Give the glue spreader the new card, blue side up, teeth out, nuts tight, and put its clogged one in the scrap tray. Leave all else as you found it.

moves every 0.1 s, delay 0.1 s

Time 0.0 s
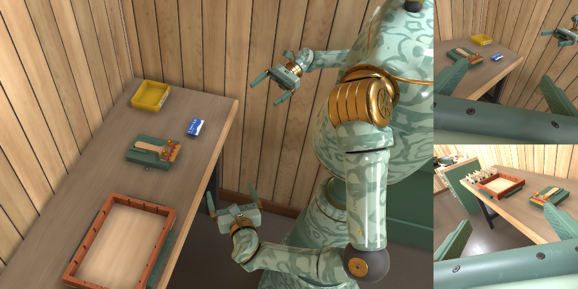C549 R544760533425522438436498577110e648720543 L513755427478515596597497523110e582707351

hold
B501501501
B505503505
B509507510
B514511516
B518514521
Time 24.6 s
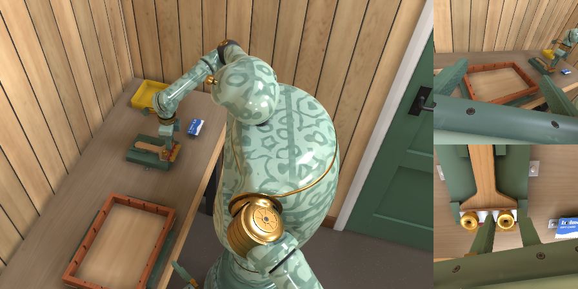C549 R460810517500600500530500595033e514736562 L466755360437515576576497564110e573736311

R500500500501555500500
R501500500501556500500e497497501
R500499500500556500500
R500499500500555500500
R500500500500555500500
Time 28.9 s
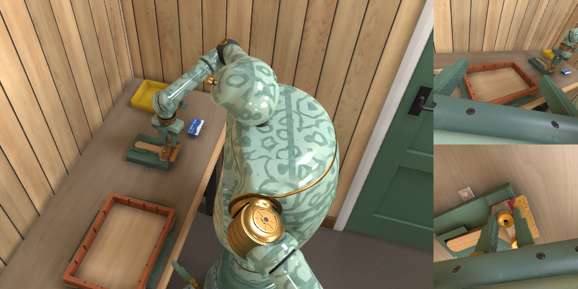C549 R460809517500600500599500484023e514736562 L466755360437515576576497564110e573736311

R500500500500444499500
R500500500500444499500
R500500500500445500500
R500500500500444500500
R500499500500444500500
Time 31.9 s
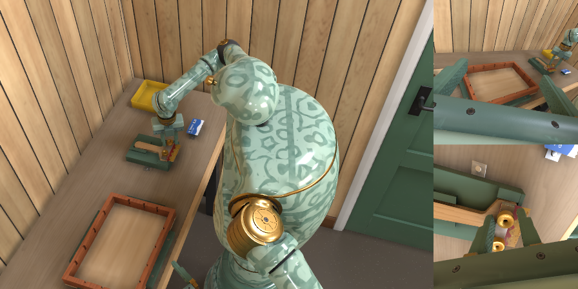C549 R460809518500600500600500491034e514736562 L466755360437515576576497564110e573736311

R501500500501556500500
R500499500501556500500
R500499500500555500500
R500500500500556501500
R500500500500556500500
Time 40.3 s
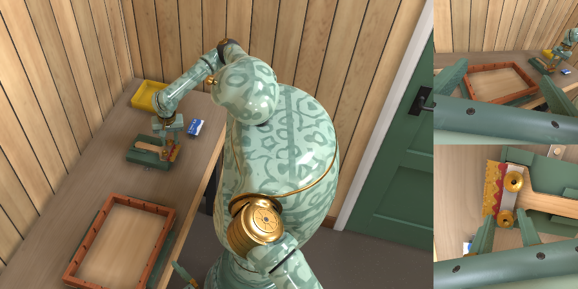C549 R460809518500600500401500485034e514735562 L466755360437515576576497564110e573736311

hold
hold
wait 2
R500500500500477500500
R500500500500453500500
R500500500500445500500
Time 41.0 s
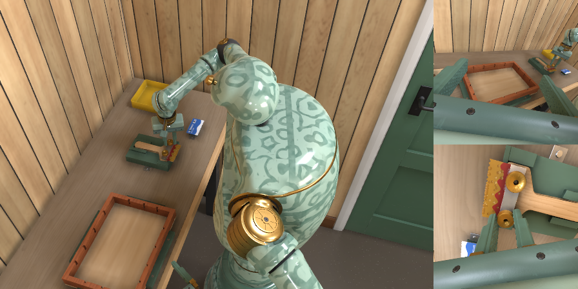C549 R460809518500600500411500454023e514735562 L466755360437515576576497564110e573736311

R500500500500444500500
R500500500500445500500
R501500500500444500500
R501500500500445500500
R500500500500444499500
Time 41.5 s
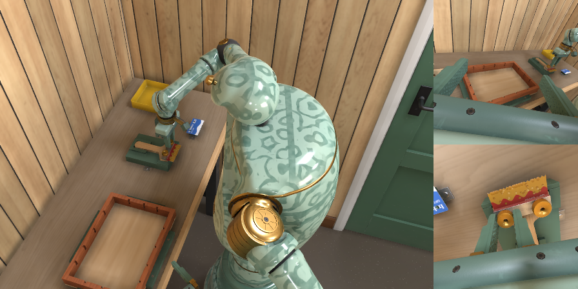C549 R460809517500600500485500401023e514735562 L466755360437515576576497564110e573736311

R500500500500444499500
R500500500500444500500
R500500500499444500500
R500500500500444499500
R500500500500445500500
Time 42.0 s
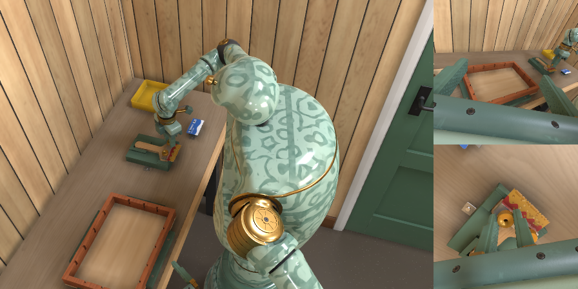C549 R460809517500600500578500437023e514736562 L466755360437515576576497564110e573736311

R500500500499444500500
R500500500500444499500
R500500500500444499500
R500500500500444499500
R500500500499444500500
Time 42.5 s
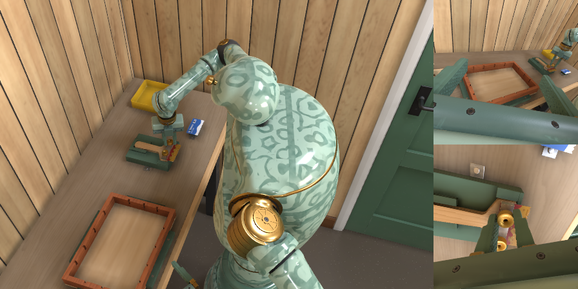C549 R460809517500600500593500536023e514736562 L466755360437515576576497564110e573736311

R501500500500444500500
R500500500500445499500
R500500500500444499500e498497501
R500500500500444500500
R500500500499444500500
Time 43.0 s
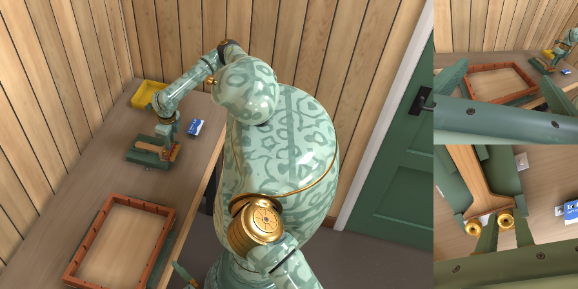C549 R460809518500600500516500599023e514735562 L466755360437515576576497564110e573736312

R500500500499445500500
R500500500500444500500
R500499500500448500500
R500497500500467500500
R500495500500488500500
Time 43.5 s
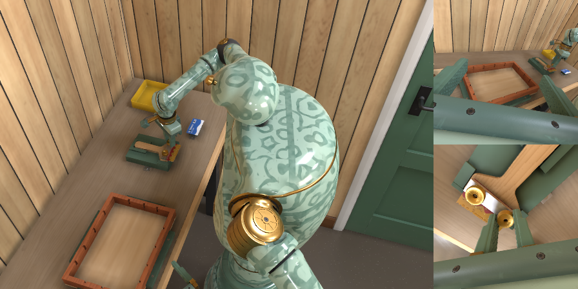C549 R460809518500600500427500568023e514735562 L466755360437515576576497564110e573736311

R500496500
R500498500
hold
hold
R511496497
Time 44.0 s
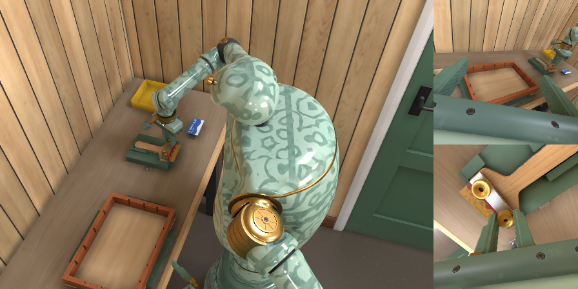C549 R460807518500600500424500565023e514735562 L466755360437515576576497564110e573736311

R523492494500501500500
R536494490500508500500
R544501488500515499500
R542515489500518499500
R533528491500518500500
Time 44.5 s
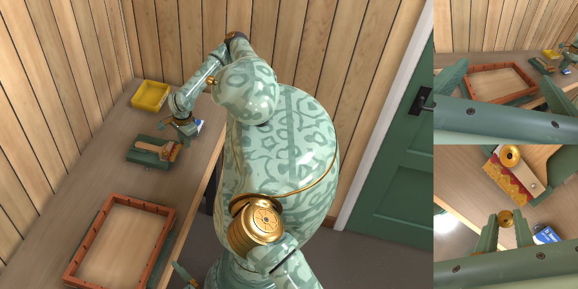C549 R478808513500600500437500578023e522730565 L466755360437515576576497564110e573736311

R518534495500518500500
R506533499500517500500
R501524500500511500500
R500513500500504500515
R500505500
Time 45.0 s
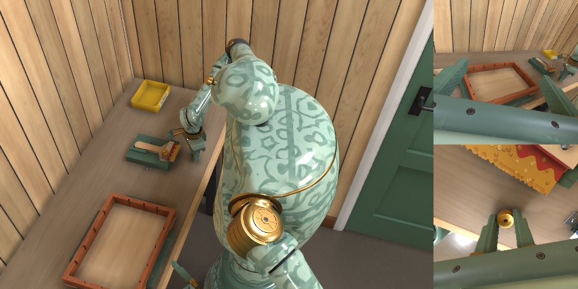C549 R483822512500600500457500590032e523736564 L466755360437515576576497564110e573736311

hold
hold
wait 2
R500496500
R500493500500503500500
R500490500500521500500
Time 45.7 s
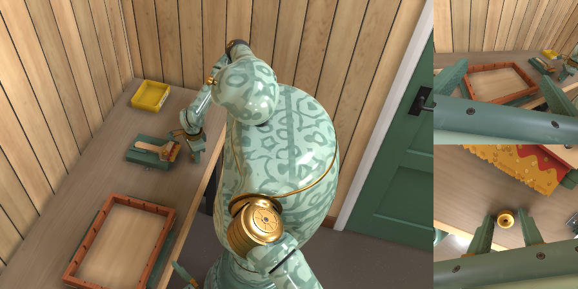C549 R483821511500600500459500591038e523736564 L466755360437515576576497564110e573736311

R500489500500539500500
R500487500500548500500
R500487500500549501500
R501487500500550500500
R500487500501551500500
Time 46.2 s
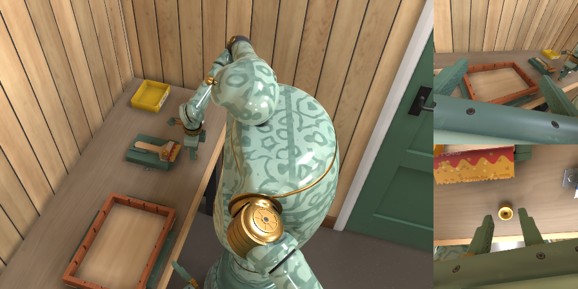C549 R483816511500600499531501595038e524732565 L466755360437515576576497564110e573736311

R499487500501550500500
R498488500500550500500
R498488499500550500500
R496488499500550500500
R493489498500551500500
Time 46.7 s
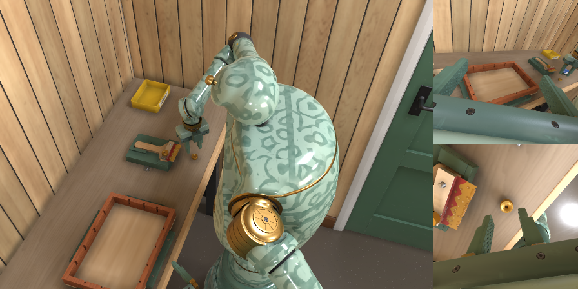C549 R482808511500600500598500522038e524730566 L466755360437515576576497564110e573736311

R491490498500550500500
R487492497500549500500
R483494496501550500500
R480497495501551500500
R479499495500550500500
